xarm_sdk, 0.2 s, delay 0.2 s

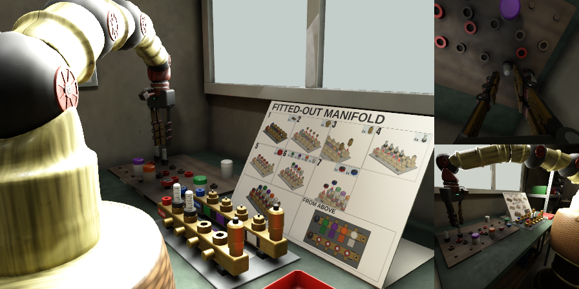R 360 782 954, 0 0 -100, -60 80 0, 27. Base. Camera 104 -442 1215, 34 91 -22, 93 -36 -3
arm.set_servo_cartesian([359.5, 782.0, 953.7, -179.8, -0.1, -142.8])
arm.set_gripper_position(175)
base.move(0.0, 0.0, 0.0)

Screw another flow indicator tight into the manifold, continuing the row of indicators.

arm.set_servo_cartesian([359.8, 783.0, 950.0, -179.8, -0.1, -142.8])
base.move(0.0, -0.1, 0.0)
